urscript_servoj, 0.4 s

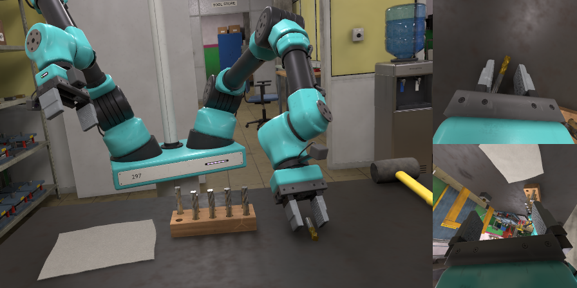R joints 0 12 126 -56 9 167, 589 -303 246, 59 15 -79, -72 55 -42, 94. L joints -5 59 72 114 -15 51, 829 97 24, 68 -8 -73, -11 -99 1, 40. Camera 1426 -248 350, -93 28 -23, 30 95 -9
servoj([0.0078, 0.2134, 2.2058, -0.9687, 0.1512, 2.9155]) # right
rq_move(0) # right
servoj([-0.0790, 1.0360, 1.2535, 1.9929, -0.2570, 0.8828]) # left
rq_move(147) # left

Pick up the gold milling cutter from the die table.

servoj([-0.0778, 1.0392, 1.2526, 1.9805, -0.2546, 0.8943]) # left
